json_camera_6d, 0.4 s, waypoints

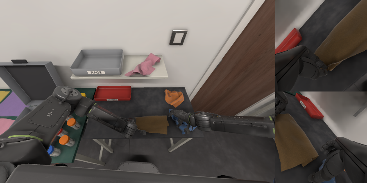R 230 185 648, -11 63 77, -47 -71 52, 63, tips 13 2 105, 18 77 105, 3 77 105, -11 78 102, -23 77 91. L -28 241 676, -1 73 68, -5 68 -73, 0, tips 13 -33 105, 18 -45 106, 4 -45 105, -11 -45 102, -24 -47 92. Base. Camera 709, 0 -63 -78
{"right": {"position": [0.230, 0.185, 0.648], "rotation": [-0.873, 0.304, -0.381, -0.474, -0.712, 0.519], "gripper": 0.063, "thumb": [0.013, 0.002, 0.105], "index": [0.018, 0.077, 0.105], "middle": [0.003, 0.077, 0.105], "ring": [-0.011, 0.078, 0.102], "little": [-0.023, 0.077, 0.091]}, "left": {"position": [-0.028, 0.241, 0.676], "rotation": [0.998, 0.045, -0.032, -0.055, 0.683, -0.728], "gripper": 0.000, "thumb": [0.013, -0.033, 0.105], "index": [0.018, -0.045, 0.106], "middle": [0.004, -0.045, 0.105], "ring": [-0.011, -0.045, 0.102], "little": [-0.024, -0.047, 0.092]}, "base": [0.000, 0.000, 0.000]}

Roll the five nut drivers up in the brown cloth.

{"right": {"position": [0.214, 0.182, 0.650], "rotation": [-0.896, 0.268, -0.353, -0.432, -0.708, 0.558], "gripper": 0.071, "thumb": [0.013, -0.003, 0.105], "index": [0.018, 0.082, 0.105], "middle": [0.004, 0.082, 0.105], "ring": [-0.011, 0.082, 0.102], "little": [-0.023, 0.081, 0.089]}, "left": {"position": [-0.028, 0.246, 0.672], "rotation": [0.998, 0.045, -0.032, -0.054, 0.677, -0.734], "gripper": 0.010, "thumb": [0.012, -0.029, 0.104], "index": [0.018, -0.049, 0.105], "middle": [0.004, -0.050, 0.105], "ring": [-0.011, -0.050, 0.102], "little": [-0.024, -0.052, 0.091]}, "base": [0.000, 0.000, 0.000]}
